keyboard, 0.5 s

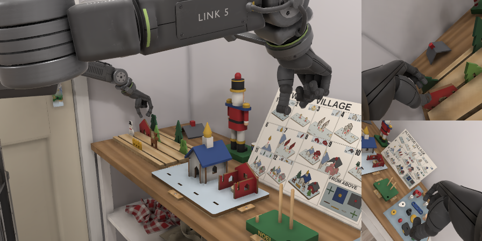R 176 163 604, 0 100 0, 69 0 72, 24, tips 13 14 91, 14 65 91, 5 36 62, -9 34 55, -18 33 50. L -167 417 1597, 4 100 2, -84 4 -54, 20, tips 13 -23 104, 20 -55 105, 5 -55 105, -8 -34 55, -18 -33 50. Base. Camera 1280, -1 27 96, 100 4 0

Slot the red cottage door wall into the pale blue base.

L> f18 s2
